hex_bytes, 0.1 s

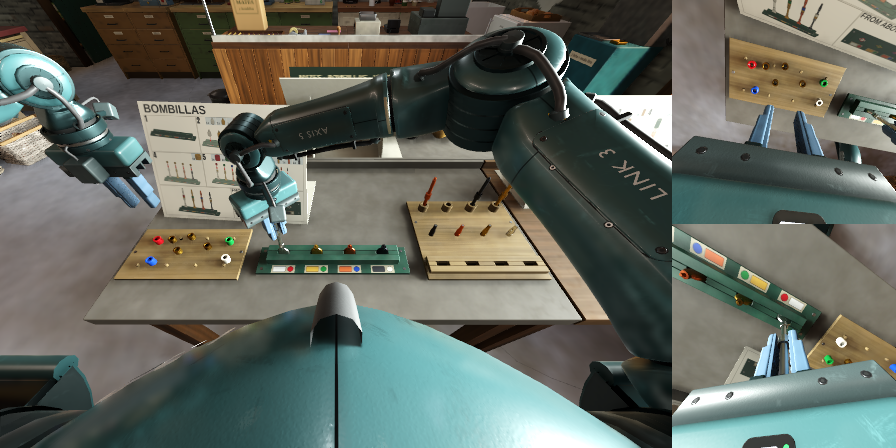R -128 379 300, 0 100 0, -75 0 -66, 15. L -377 302 315, -1 100 0, 100 1 0, 30. Base. Head 0 50. Camera 492, 0 77 64, 100 0 0

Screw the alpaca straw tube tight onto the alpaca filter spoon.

8008008007FF800A83ED9800800800800800800BAA800800800800800
